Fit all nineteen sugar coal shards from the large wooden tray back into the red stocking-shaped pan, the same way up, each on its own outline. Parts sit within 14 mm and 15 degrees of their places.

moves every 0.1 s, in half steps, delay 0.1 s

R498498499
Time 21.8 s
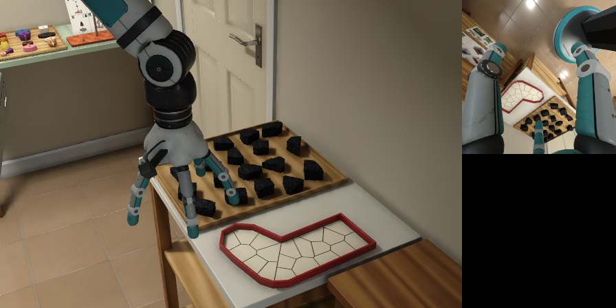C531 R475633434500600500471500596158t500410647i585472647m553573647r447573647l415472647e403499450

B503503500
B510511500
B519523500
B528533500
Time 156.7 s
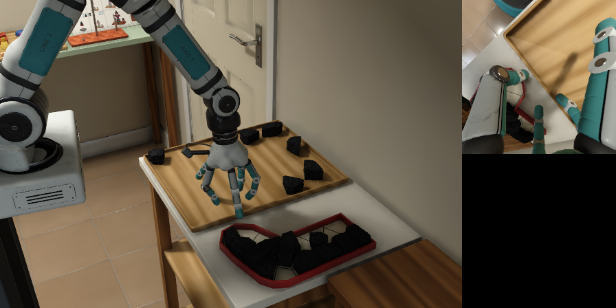C531 R496692523505599491594498534066t500459647i613463629m524533647r476533647l390464632e432550513

R513500609502578501500
R515498618502584501500
R516498622502588501500
R517498624502590501500
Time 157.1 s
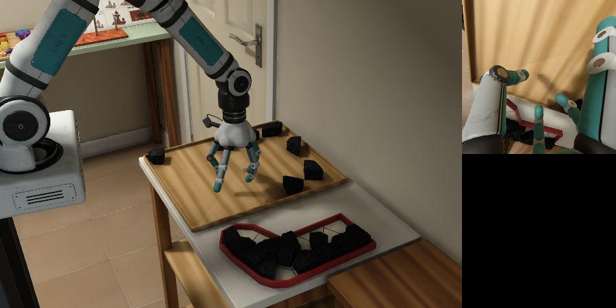C531 R499692549499599489596498472066t500459647i613463629m524533647r476533646l390465632e436556525

R517498626502592501500
R517498626504592499500
R517500626504592499500
R517500626502592499500
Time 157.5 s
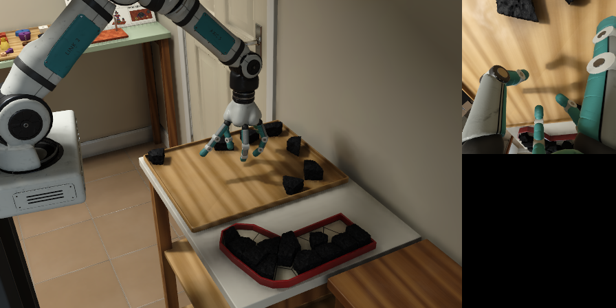C531 R503692577492600493556499417066t500459647i613463629m524533647r476533646l390465632e441566537

R517502626502592499500
R516504620504588499500
R515504603504578499500
R512504580502560499500
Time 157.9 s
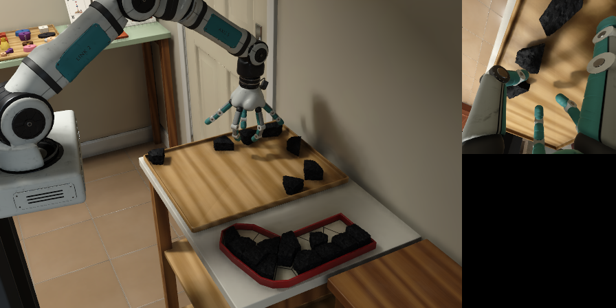C531 R507694604491600500494499400066t500459647i613463629m524533647r476533646l390465632e444579548

R508502548502536499500
R503502521502518499500
hold
hold
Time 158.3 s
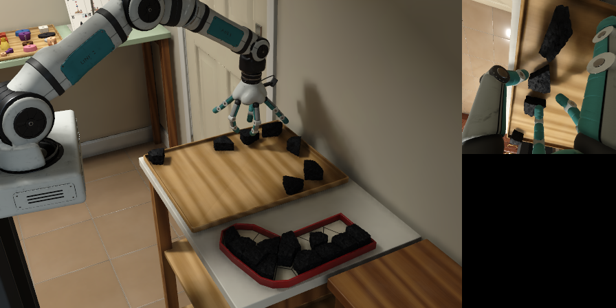C531 R508694611491600502476500403066t500459647i613463629m524533647r476533646l390465632e445583551

R499496498500500500500
hold
R499498498
hold
hold
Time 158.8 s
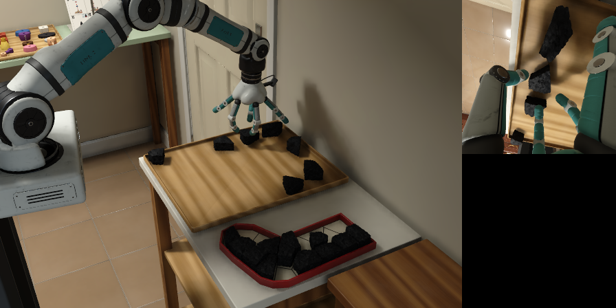C531 R508694611491600502476500403066t500459647i613463629m524533647r476533646l390465632e445583551

R499498496
R500498494
hold
R501496498
hold
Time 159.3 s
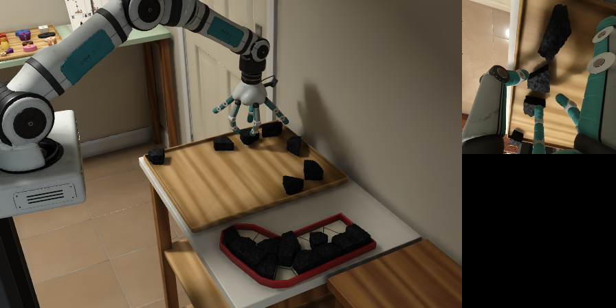C531 R508694611491600502476500403066t500459647i613463629m524533647r476533646l390465632e445583551

hold
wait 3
R499506498t500504499m498497499r501498500l498499498
R499516498501502498500t500506499m497495499r503496500
R499522498t500506500m497496500
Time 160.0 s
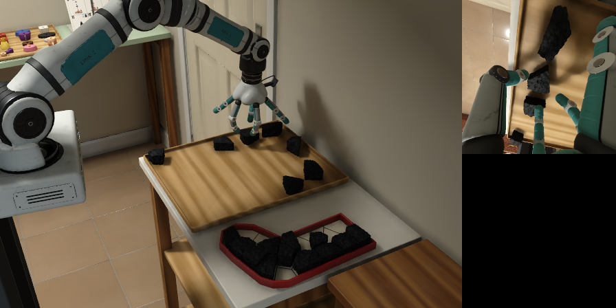C531 R508696611492600502476500403063t500461647i613463629m523532646r476532646l390464632e445584551

R499522498500502500500t500505500m498496500r503496500
R501518498t500505500m498497500r503496500l498499498
R501510498t500505500m497496500r503496500
R499504496t500505500r503496500
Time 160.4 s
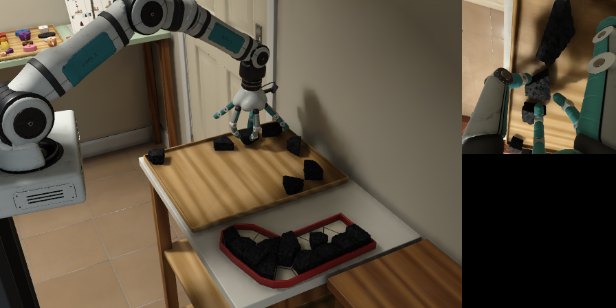C531 R508700611492600502475500403051t500467647i613463629m520527646r480528647l389464631e446586552

Rt500505500m497497500r503496500
R499498498t500505500m497496500r503496500
Rt500503500r503496500
Rt500502499m499499499r501498499
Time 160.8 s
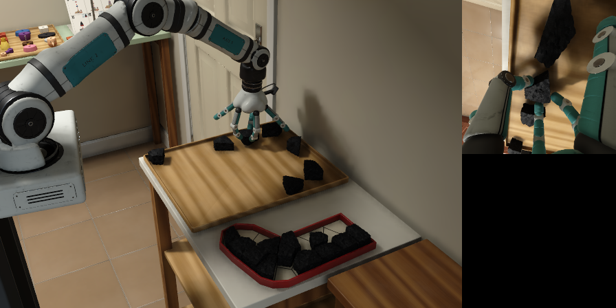C531 R508701611492600502475500403042t500472647i613463629m518524647r483524647l388464630e446587552

Ri497501503m499499499l501500501
R499496498i495502504l502501502
R499492498
R499476496i497501503l502501502
R500460492502498501500i498501502
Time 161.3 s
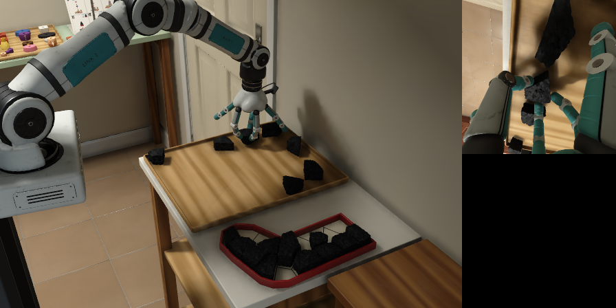C531 R508699611492600502475500403043t500472647i608465633m518525647r482524647l390464632e446585552

R509448471502488501500
R520446447500478500500
R532452415500466500500
R543460391500454500500
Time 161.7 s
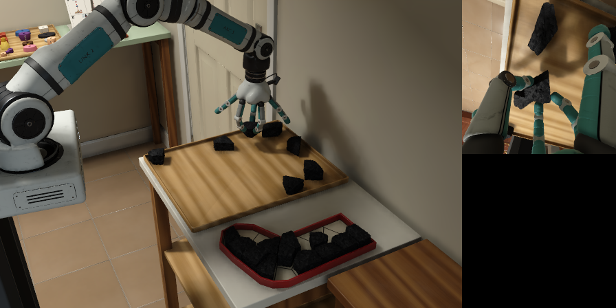C531 R513688600491600501491500400043t500472647i606466635m518525647r482524647l391465632e445577545

R549474376500448500500
R550488372498448499500
R551496373498446499500
R552496373500446500500
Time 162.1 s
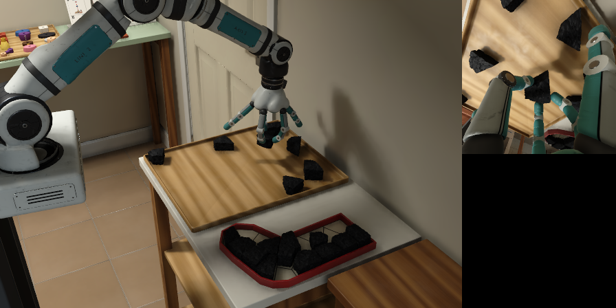C531 R525685569492600497535500406043t500472647i606466635m518525647r482524647l391465633e449573533

R550496370500446500500
R550498370499446498500
R550498372499446498500
R550498372498446499500
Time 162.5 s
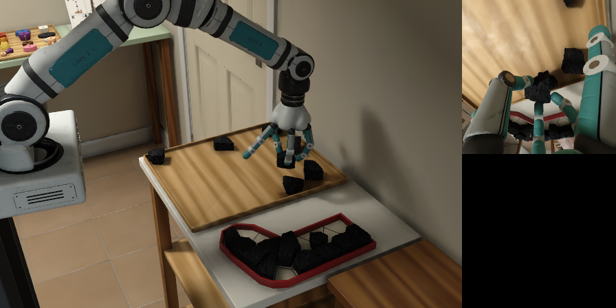C531 R535685544494600495566500425043t500472647i606466635m518525647r482524647l391465633e454573521

R552498373500446500500i499500500r502499499
R552498371500446500500
R550498372498446499500
R547498376499446498500
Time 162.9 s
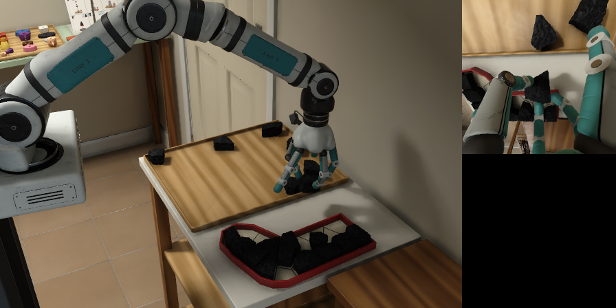C531 R547685517496600493590501457043t500472647i605466635m518525647r483524646l391465633e459576510

R544498387499452498500
R537498406498460499500
R522498440498474499500
R509498471500486500500
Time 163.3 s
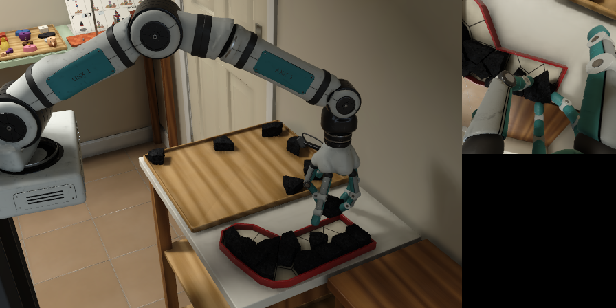C531 R555685496499600492599500486043t500472647i605466635m518525647r483524646l391465633e462581501

R503498490
R501498498499500498500
hold
hold
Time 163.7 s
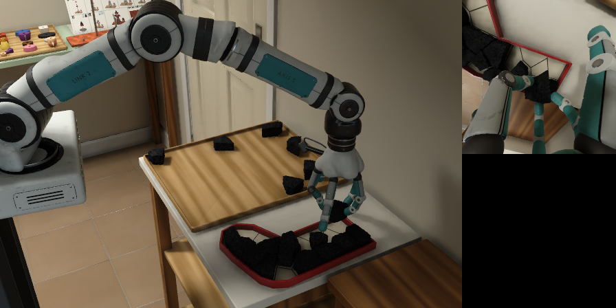C531 R556685495500600491599499488043t500472647i605466635m518525647r483524646l391465633e462581500

hold
hold
R496498501
R495498503
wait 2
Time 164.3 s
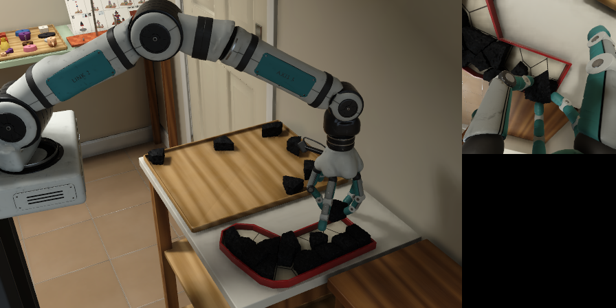C531 R555685496500600491599499488043t500472647i605466635m518525647r483524646l391465633e462581501

hold
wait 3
R492510498500500494500
R486524498499502487500
R486530498500502484500
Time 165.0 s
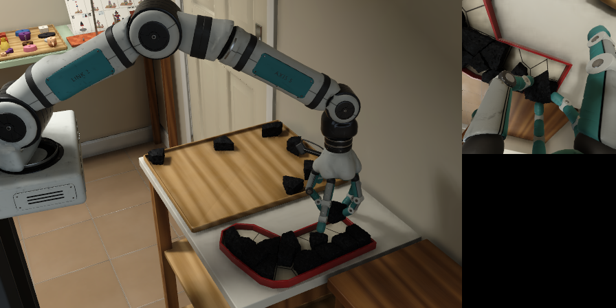C531 R554688496504600491599495487043t500472647i605466635m518525647r483524646l391465633e461578501

R490532499500500485500
R494532500499500489500
R496532501498500493500r500499500
R498528499499500496500
